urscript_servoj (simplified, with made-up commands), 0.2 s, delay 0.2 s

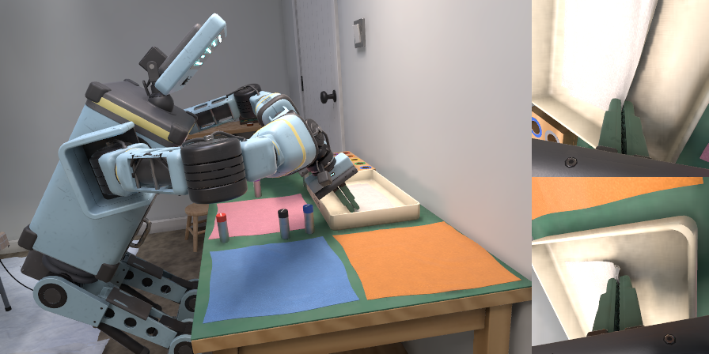R joints 135 52 -98 110 69 -71 -28, 608 -251 832, 50 2 -87, -87 -1 -50, 2. L joints 140 4 -105 86 -106 74 -3, 605 -44 829, 50 0 -87, -87 -1 -50, 2. Torso joints 260. Base. Camera 359 -1109 1178, 6 96 -27, 99 -9 -11
right: servoj([2.3503, 0.9140, -1.7145, 1.9268, 1.1965, -1.2340, -0.4928])
right: rq_move(250)
left: servoj([2.4367, 0.0668, -1.8249, 1.5040, -1.8484, 1.2940, -0.0514])
left: rq_move(251)
set_torso([0.260])
set_base([0.000, 0.000, 0.0000])

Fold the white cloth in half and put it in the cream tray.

right: servoj([2.3489, 0.9117, -1.7138, 1.9260, 1.1961, -1.2345, -0.4913])
right: rq_move(213)
left: servoj([2.4362, 0.0664, -1.8249, 1.5027, -1.8474, 1.2938, -0.0525])
left: rq_move(216)
